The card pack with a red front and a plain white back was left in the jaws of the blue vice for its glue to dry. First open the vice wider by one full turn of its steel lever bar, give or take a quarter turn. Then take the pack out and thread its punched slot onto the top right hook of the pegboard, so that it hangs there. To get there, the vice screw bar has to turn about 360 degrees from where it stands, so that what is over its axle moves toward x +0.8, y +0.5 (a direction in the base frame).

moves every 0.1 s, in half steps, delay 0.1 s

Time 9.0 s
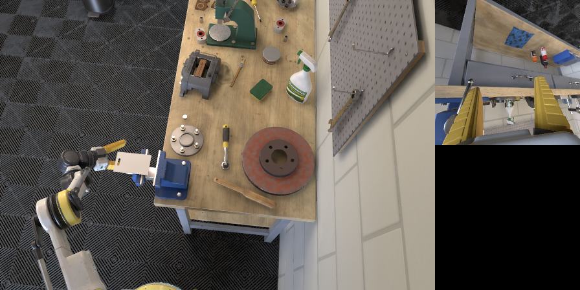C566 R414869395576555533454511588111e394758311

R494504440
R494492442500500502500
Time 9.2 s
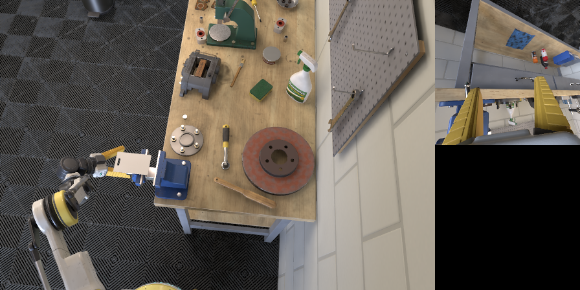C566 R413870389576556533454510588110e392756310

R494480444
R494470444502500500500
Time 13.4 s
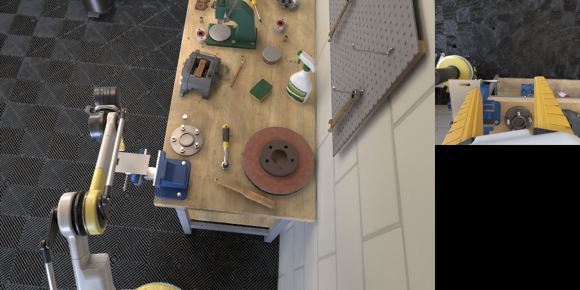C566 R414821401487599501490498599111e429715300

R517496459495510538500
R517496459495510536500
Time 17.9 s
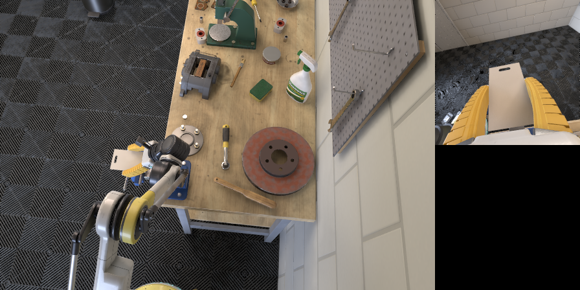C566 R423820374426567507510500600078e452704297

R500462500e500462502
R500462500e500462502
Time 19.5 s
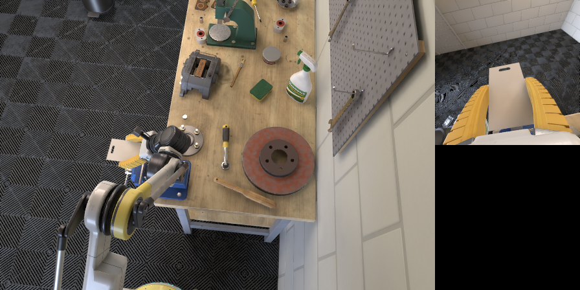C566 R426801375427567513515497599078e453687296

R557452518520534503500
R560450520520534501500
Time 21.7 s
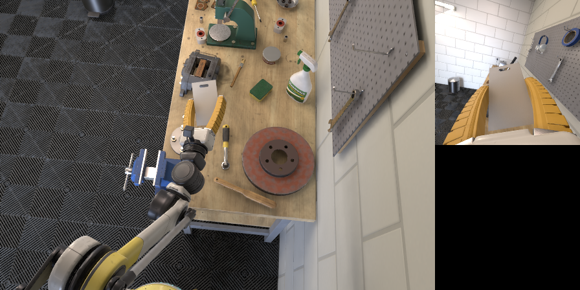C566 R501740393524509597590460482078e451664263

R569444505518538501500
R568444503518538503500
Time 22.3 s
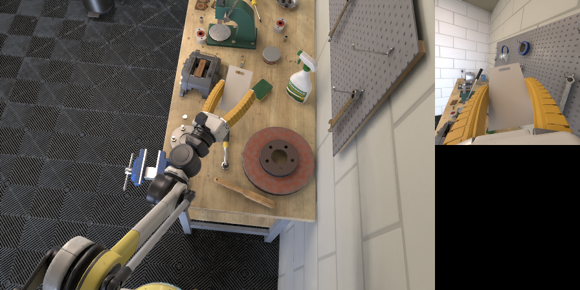C566 R521724393557495582577469445078e449663263

R564450501514540503500
R562450501514540503500
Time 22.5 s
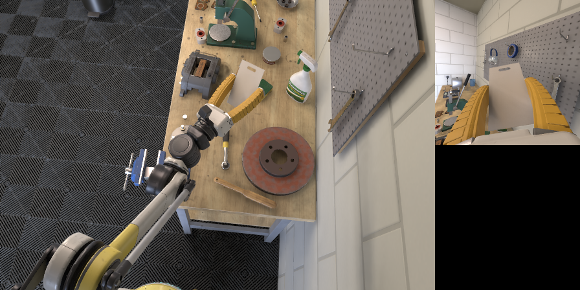C566 R527719393568492573569473433078e449664265

R558450504514540505500
R556452504512538505500
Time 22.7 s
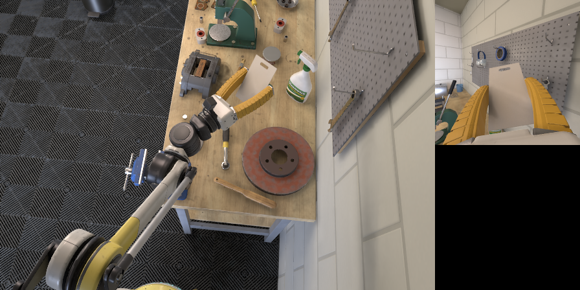C566 R536712393580490560557479420078e449666268

R557452506512538505500
R556450504512540503500
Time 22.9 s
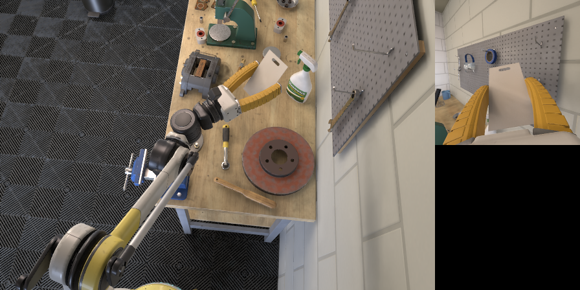C566 R542708393587490548546483413078e450667271

R553448506512540503500
R551450506510540505500
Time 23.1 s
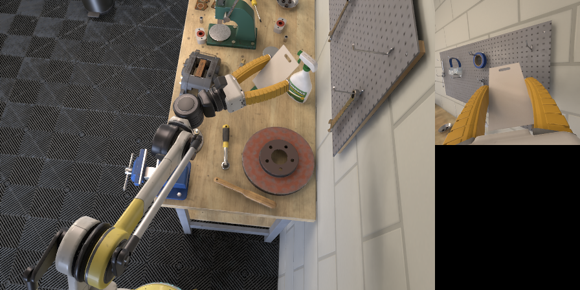C566 R546704394592490538537486408078e450669273

R552448504510540505500
R552448500512538505500
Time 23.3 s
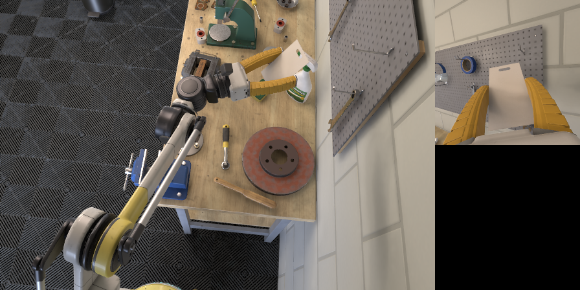C566 R551698394597491524523490403078e452672278

R550450496512536503500
R546456493510534503500
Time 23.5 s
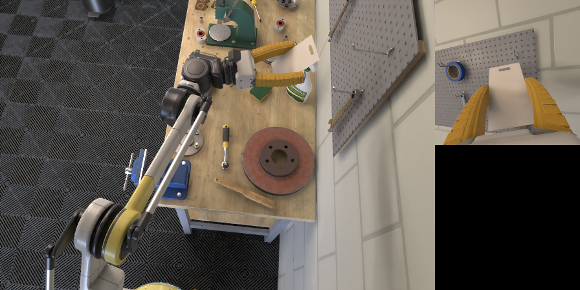C566 R558692394599493507507496400078e455679286

R537466491508528501500
R525478492506520500500
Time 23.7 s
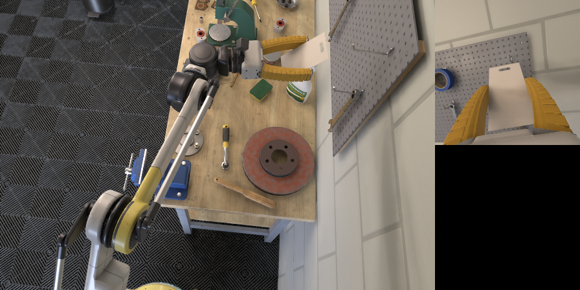C566 R562688393600494496496499400078e458684292

R514488493
hold
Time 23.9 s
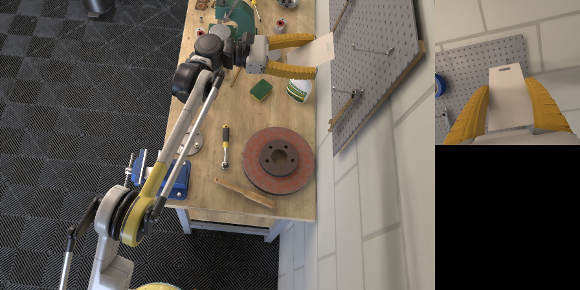C566 R564687392599494492492500400078e459687294

R500498498500500500500
R500500502500500500500
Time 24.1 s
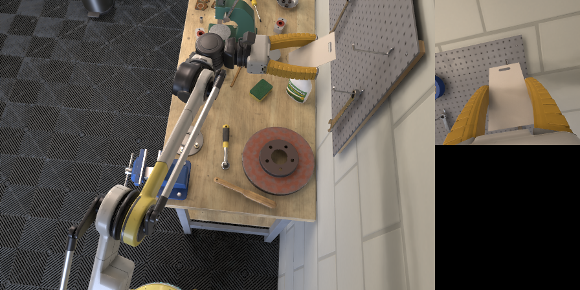C566 R564686392599494492492500400078e459687294

R500500502
hold
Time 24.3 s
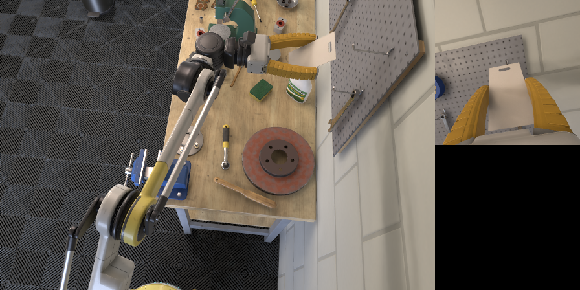C566 R564686392599494492492500400078e459687294

R500496498
R506488494500502502500
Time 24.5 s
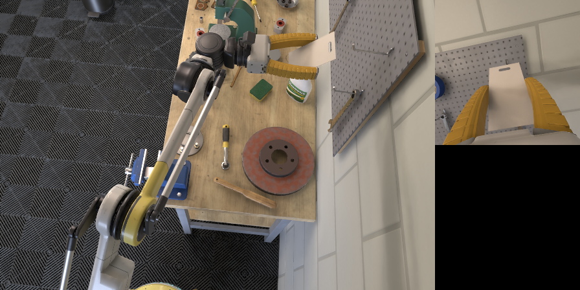C566 R564686392599494492492500400078e459687294

R515480491500502504500
R527468490500502504500
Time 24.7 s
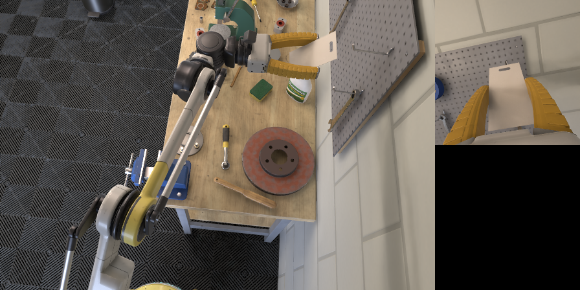C566 R565684391599495491491500400078e459687294

R536462493
R536468495
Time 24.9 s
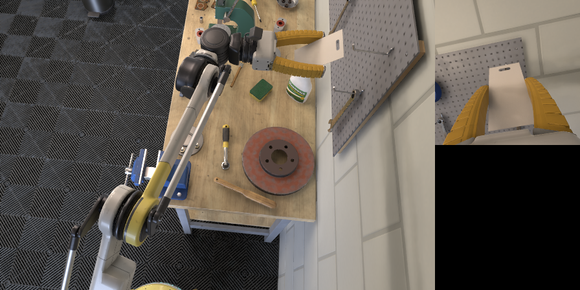C566 R568681390599496490490500400078e460688294

R532482498
R522496498
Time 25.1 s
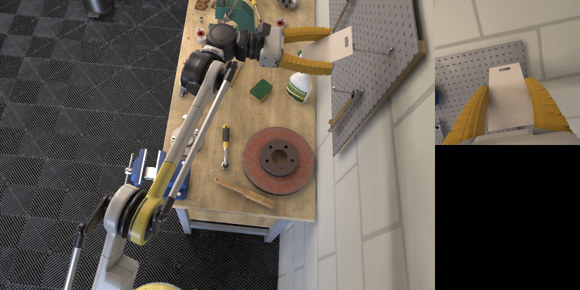C566 R572678390599497490490500400078e462690295

R514506499
R510510499
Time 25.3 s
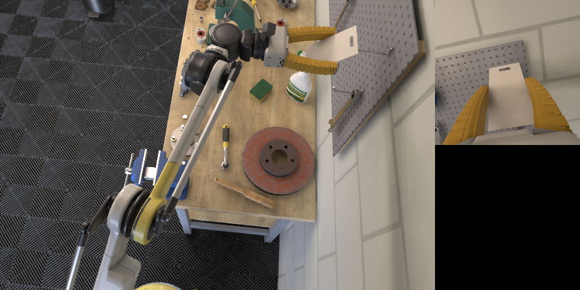C566 R574678390599496490490500400078e463691295

R508512499
R506512500
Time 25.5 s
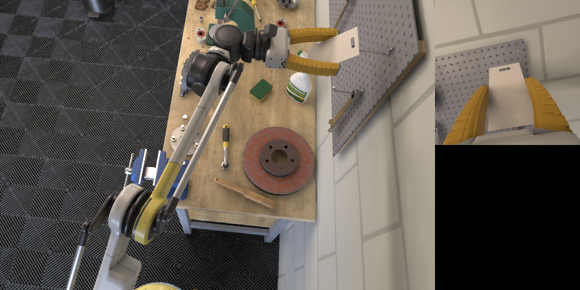C566 R575680390599496490490500400078e464691295

R506514500
R508516499500500496500
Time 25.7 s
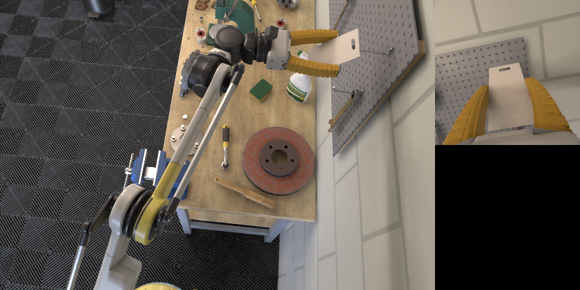C566 R575681390599496490490500400078e464691295

R510516499499500492500
R512516499499500486500
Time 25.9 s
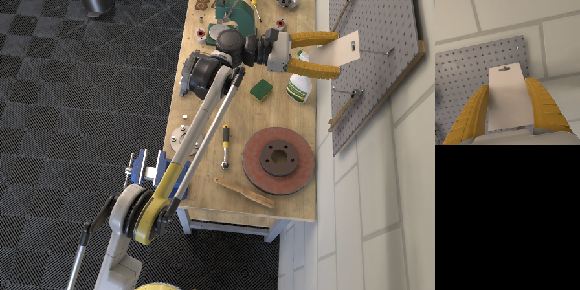C566 R576683390599494490490500400078e465692295

R516516499499500480500
R522514498498500472500
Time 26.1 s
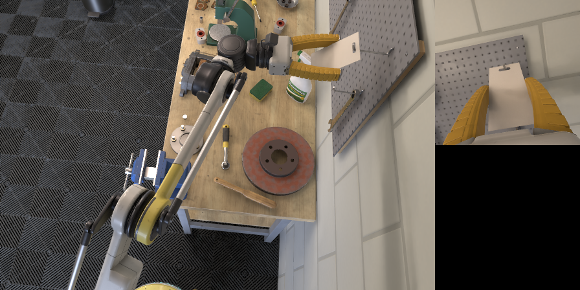C566 R578684390599488490490501400078e465692295

R528510498498500468500
R534508496495500464500
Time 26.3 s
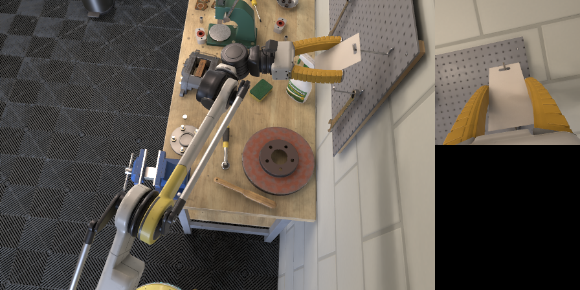C566 R581686390596475491490501400078e468695297

R536506495495500464500
R534504496495500464500
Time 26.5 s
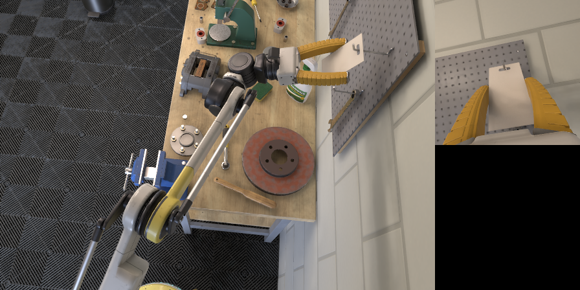C566 R584686389593465491490500400078e470697297

R532504498498500466500
R526502498498500470500
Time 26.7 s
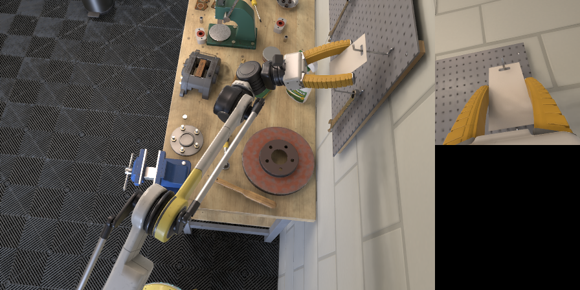C566 R587687389588454491490500400078e473702299

R520502499498500478500
R510500497499498488500
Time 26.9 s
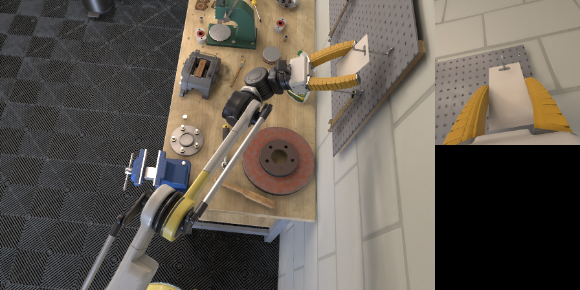C566 R590687389583445491490501400078e477708300

hold
hold
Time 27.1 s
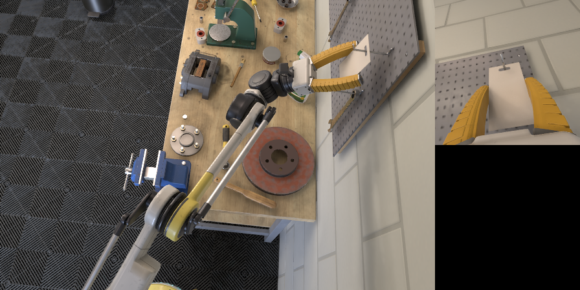C566 R591687389581442492491501400078e479711300

hold
R500500502500500500531
